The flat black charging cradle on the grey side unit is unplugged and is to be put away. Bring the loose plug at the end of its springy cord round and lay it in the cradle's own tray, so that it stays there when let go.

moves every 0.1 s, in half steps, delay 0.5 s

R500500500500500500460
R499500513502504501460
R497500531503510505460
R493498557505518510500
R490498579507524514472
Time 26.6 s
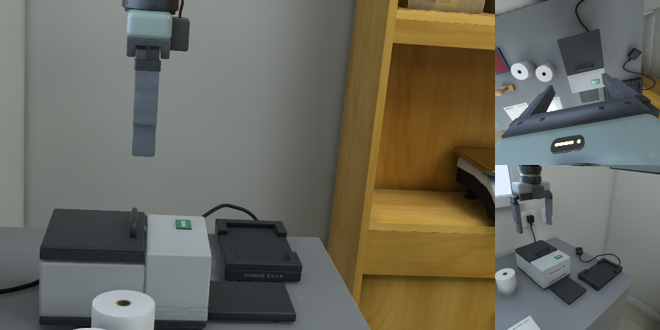C515 R473560477500600501490499599110e498493470

R491496590507528517500
R490494594508530518500
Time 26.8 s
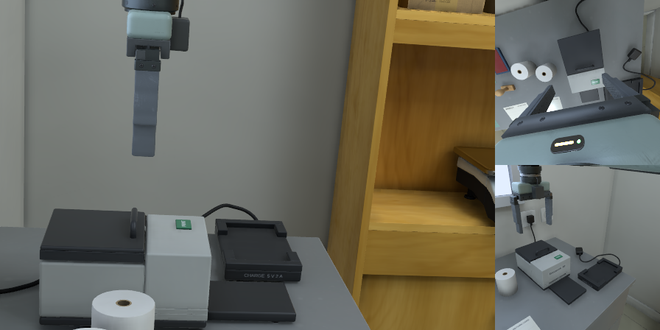C515 R473560478500600501491499600110e498493471

R489492591507530519500
R489492591506528518500
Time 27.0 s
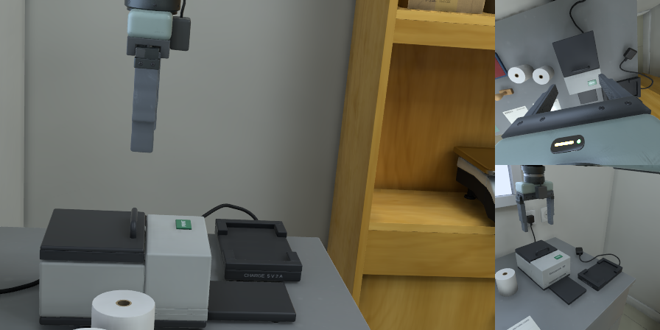C515 R472560484496600503498497600070e499493475

R489490591504528520500
R489488591504528520500
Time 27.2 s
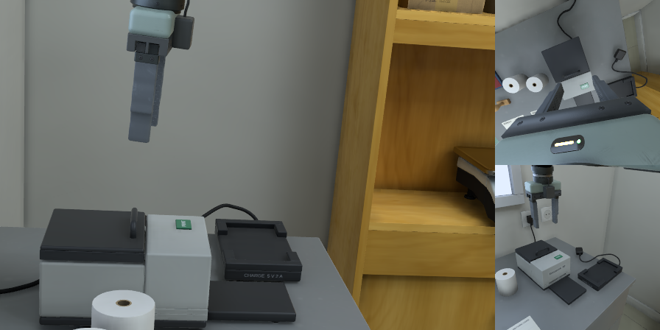C515 R471560494491599506509495600068e501493482

R489486591504528520500
R489486591503528521500
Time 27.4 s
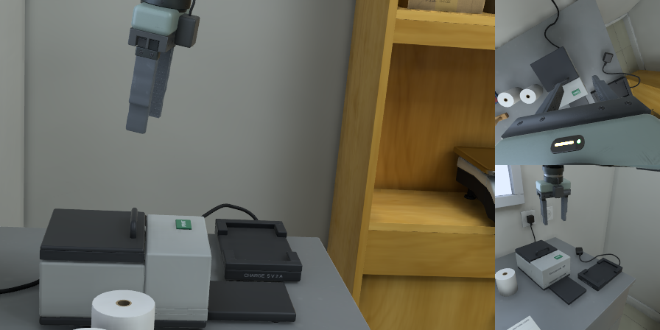C515 R470559504485598510520493598068e504493488

R491486580503524518500
R493488560502518515500
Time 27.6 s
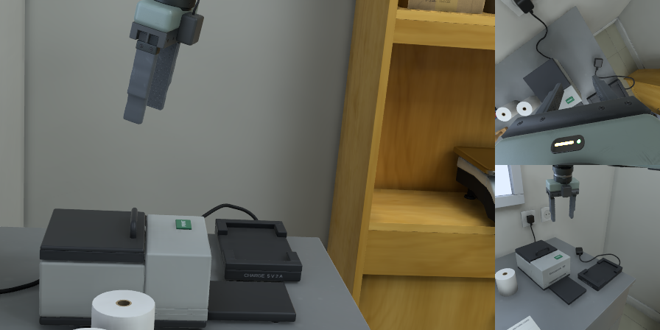C515 R469558515479597513531494595068e506493495

R495492536502510510500
hold
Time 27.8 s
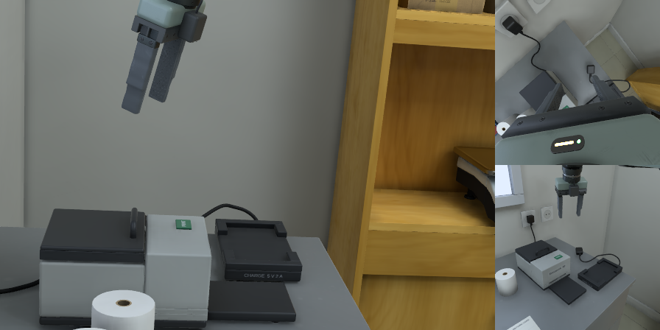C515 R468557525474595517541496591068e508493502

hold
R500500497500500500500
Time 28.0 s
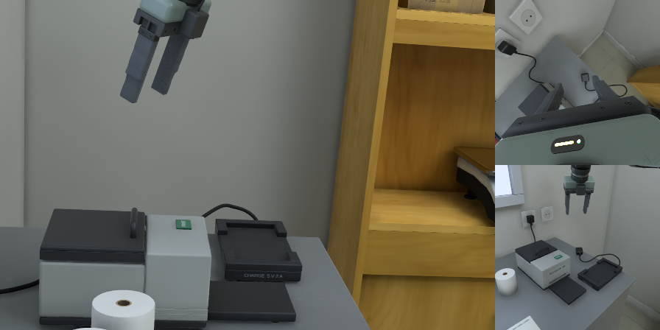C515 R467556534469593520550498586068e510493508

hold
R500502500
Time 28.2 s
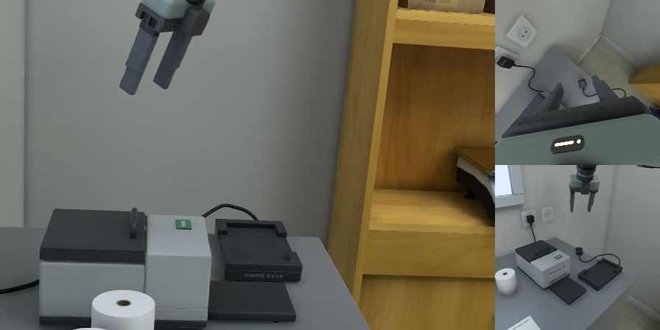C515 R466555538466592521553500585068e511493510

R500512500e500512500
R500524500e500524500
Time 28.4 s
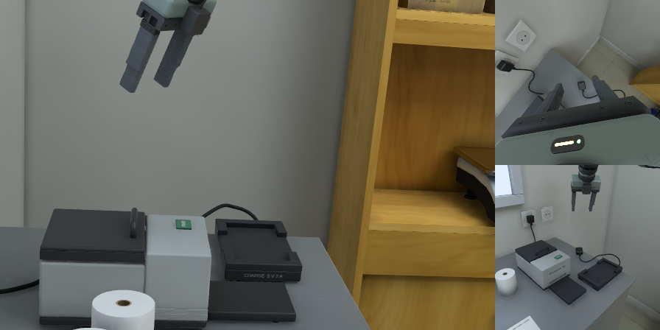C515 R466555539466591522554500584068e511493511

R500536500e500536500
R500544500e499542502
R500554500e493544505
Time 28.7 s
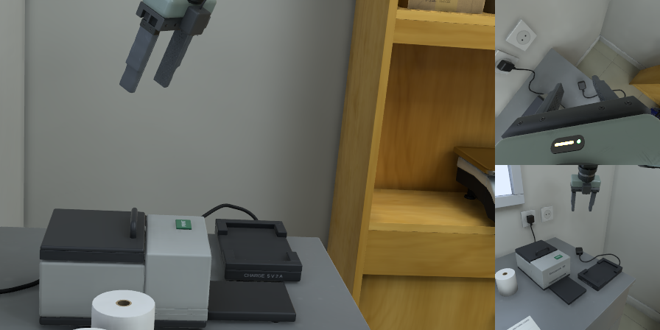C515 R466555538466591522554500584068e511493511

R500556500e493544505
R500556500e495544503
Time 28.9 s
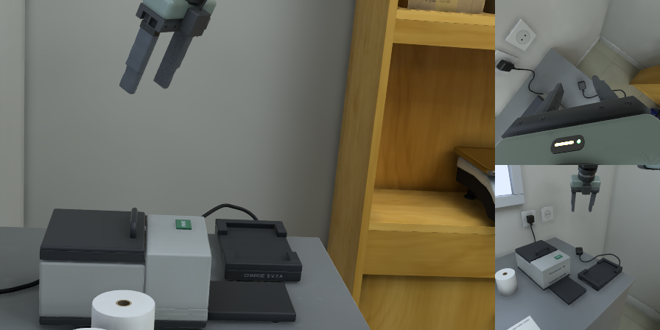C515 R466556538466591522554500584068e511496511

R500552500e499544502
R500554500e499544502
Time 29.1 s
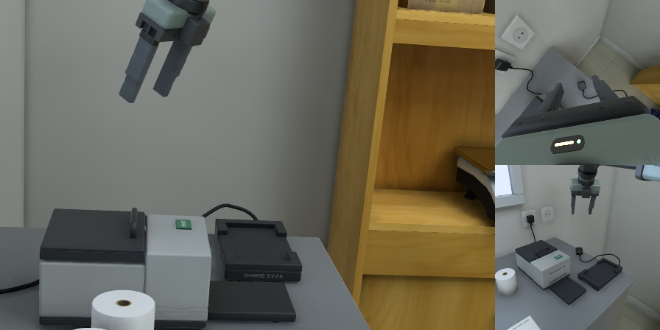C515 R466561538466591522554500584068e511501511

R500552500e499544502
R500552500e500544500
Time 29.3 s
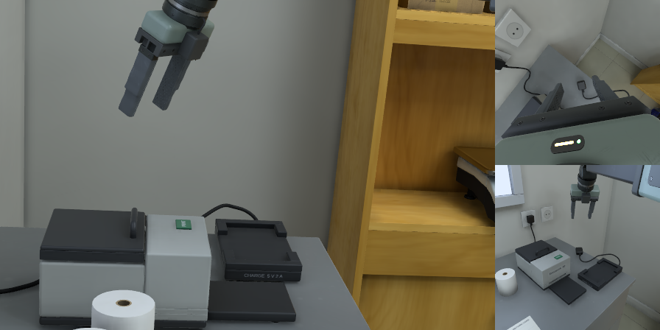C515 R466566538467592521554500584068e510506512

R500552500e499544502
R500554500e499544502
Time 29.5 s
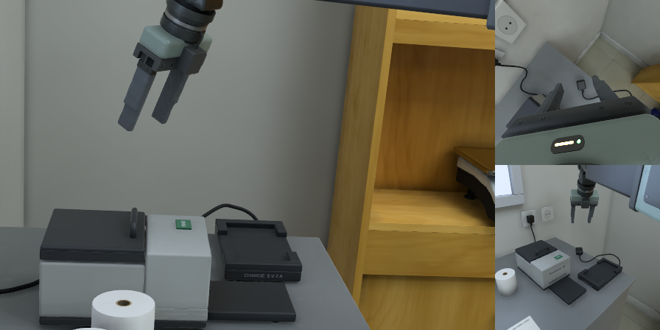C515 R466571538467592521554500584068e510511512

R500554500e499544502
R500552500e500544500
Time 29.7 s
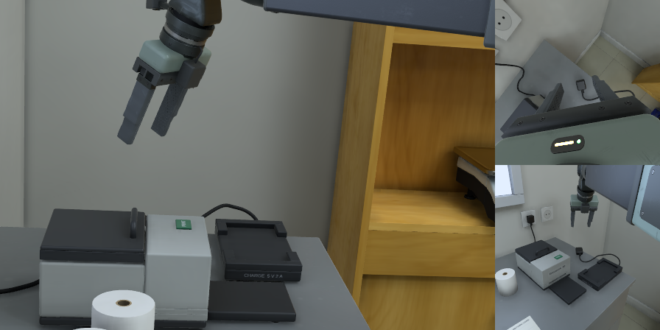C515 R466575538467592521554500584068e510513512

R500550500e500544500
R500550500e501544498
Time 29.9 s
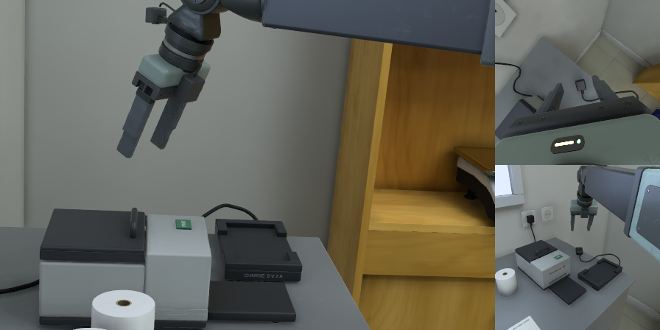C515 R466581538467592521554500584068e510521512

R500544500e504542498
R500534500e507538495
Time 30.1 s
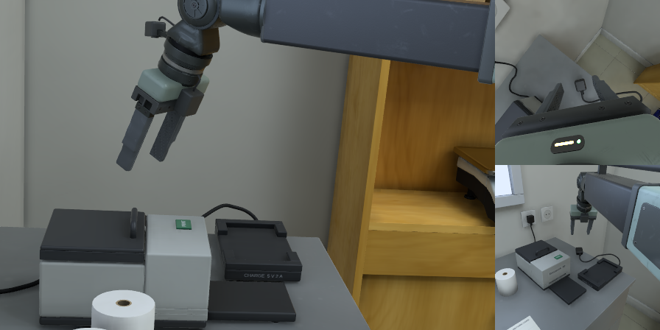C515 R466586539467592521554500584068e510526512

R500518500e504522498
hold
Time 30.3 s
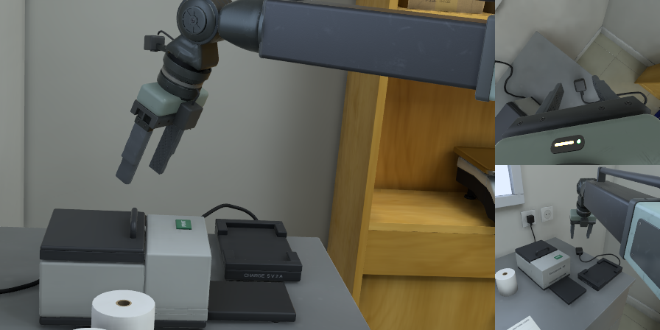C515 R466591539467592521554500584068e510531512

hold
R503500500
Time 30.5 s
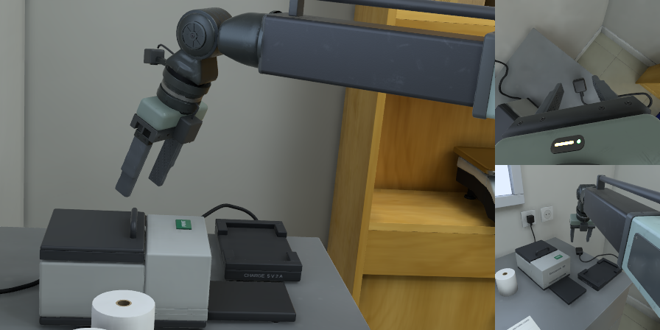C515 R466595539467592521554500584068e510533512

R503508500e500508500
R500524500e500524500
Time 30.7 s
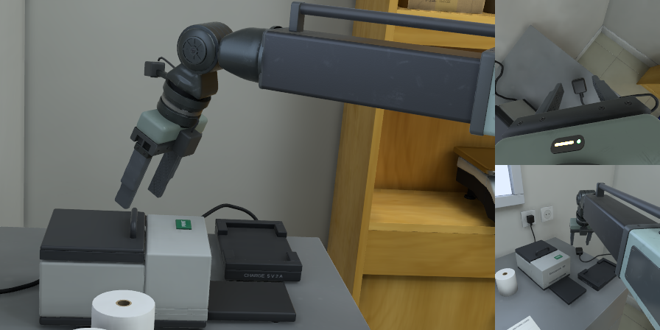C515 R466599539466591522554500584068e511538511

R500540500e499538502
R500546500e499544502
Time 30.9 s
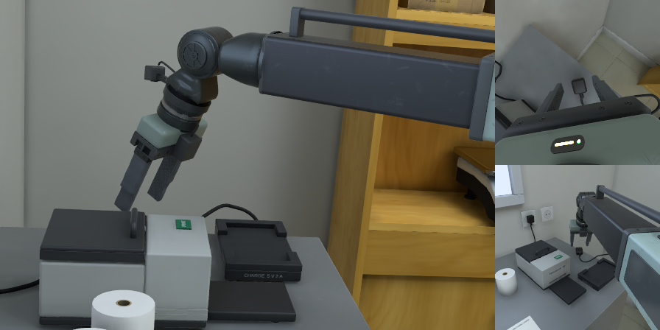C515 R466600539466591522554500584068e511538511

R500542500e500544500
R500530500e500530500
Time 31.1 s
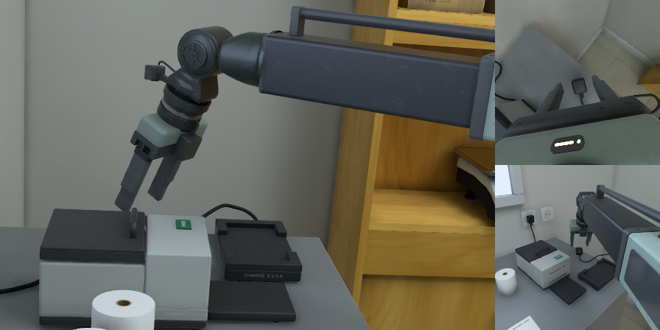C515 R466600539466591522554500584068e511538511

hold
hold
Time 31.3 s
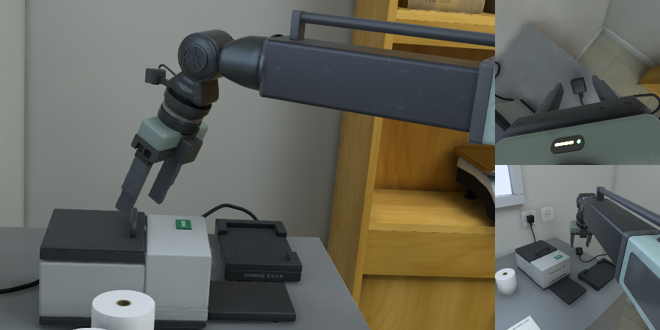C515 R466602539466591522554500584068e511541511

R500498500500500500460
R500500500500500500460
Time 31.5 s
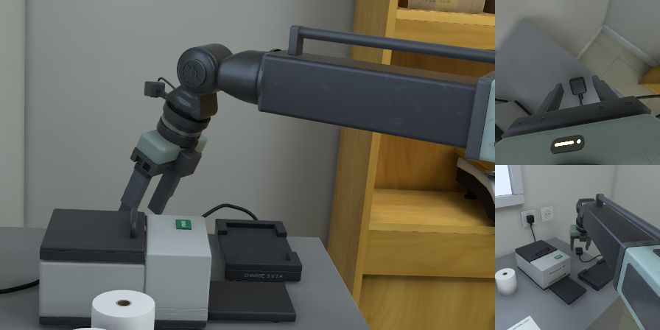C515 R466608539466591522554500584068e511548511

R500500500500500500460
hold
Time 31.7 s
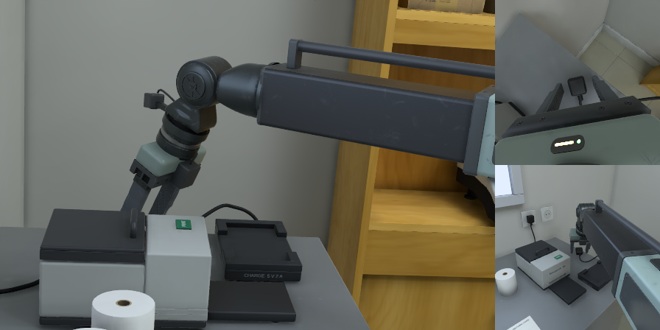C515 R466611539466591522554500584068e511550511

hold
R500500500500500500460
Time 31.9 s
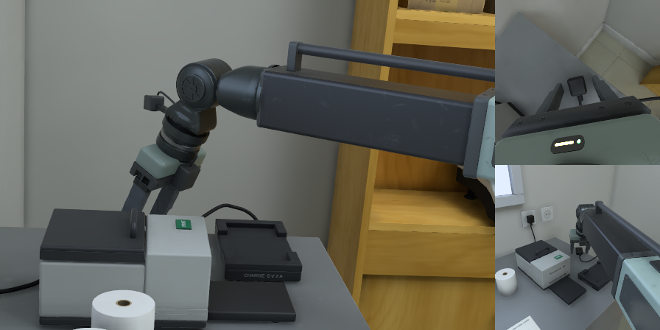C515 R466611539466591522554500584068e511550511

R500500500500500500490
R500500500500500500490
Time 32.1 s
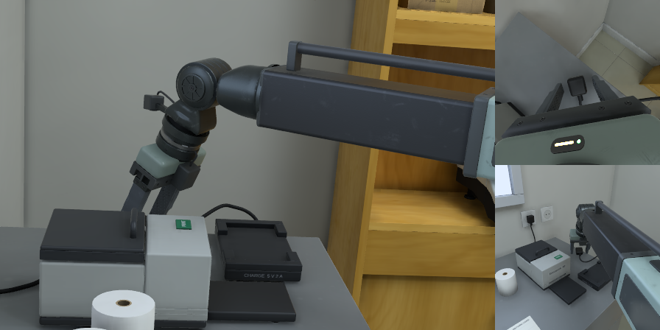C515 R466611539466591522554500584068e511549511

R500500500500500500490
hold
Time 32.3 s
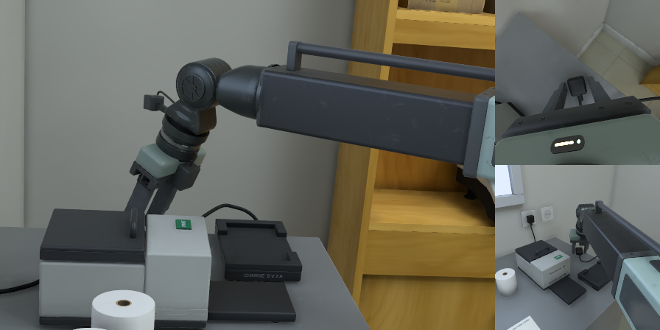C515 R466611539466591522554500584035e511549511

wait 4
R500490500e500490500
R500472500e500472500
R500454500e503460500
R500448500e505456497
R500448500e505456497
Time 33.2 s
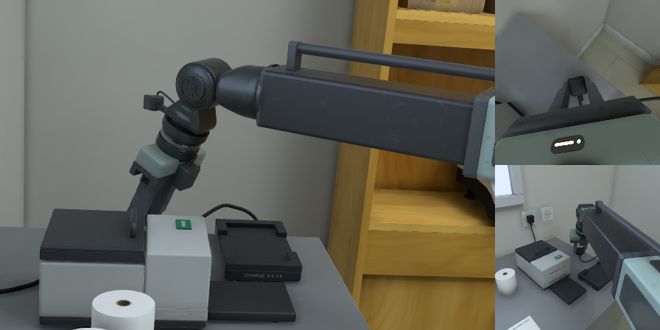C515 R466611539466591522554500584035e511549511

R500452500e501456498
R500466500e499466502
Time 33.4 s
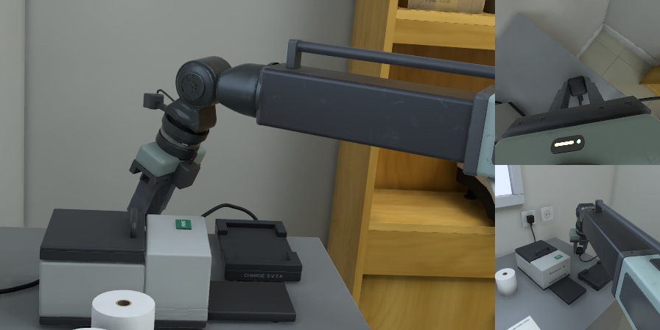C515 R466608539466591522554500584035e511547511

hold
hold
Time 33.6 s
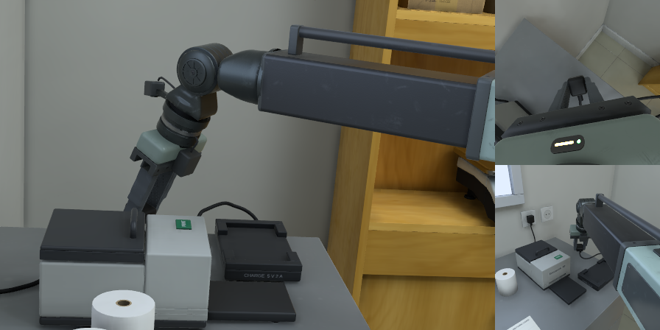C515 R466603539465591522554500584035e511542511

R504502498498502499500
R521508494494508492500
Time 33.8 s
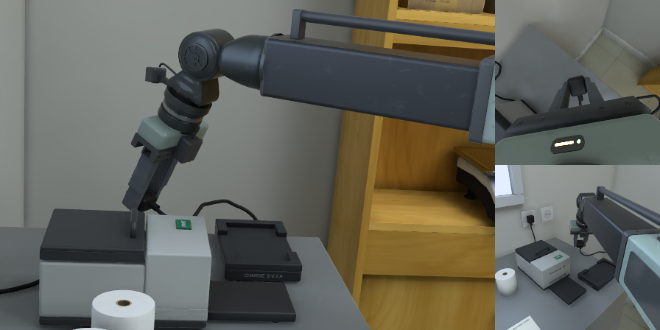C515 R466598539465591522554500584035e511537511

R545518488489514482500
R577526479479512469500
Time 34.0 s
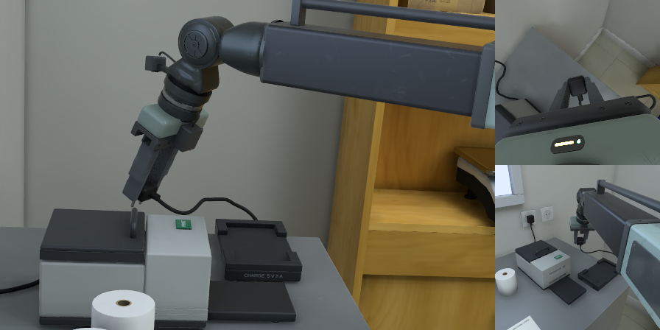C515 R466596539466591522554500584035e511534511

R600526473472504459500
R600516473473482458500
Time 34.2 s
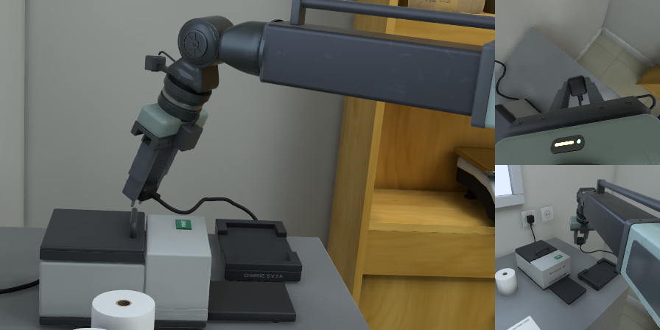C515 R467596538466592522555500584035e511535511

R588506475477462462500
R575500478482448466500
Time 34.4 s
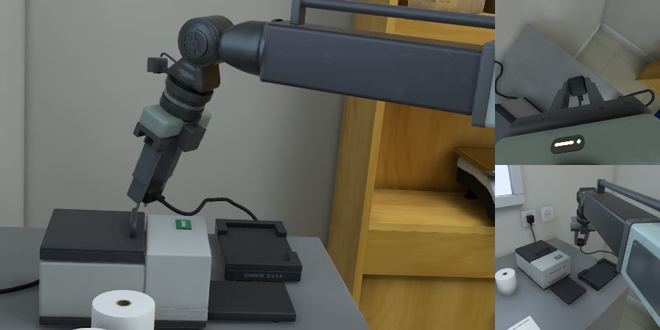C515 R471598537473594519559500581035e511535512

R560494480487444470500
R548492481494442473500
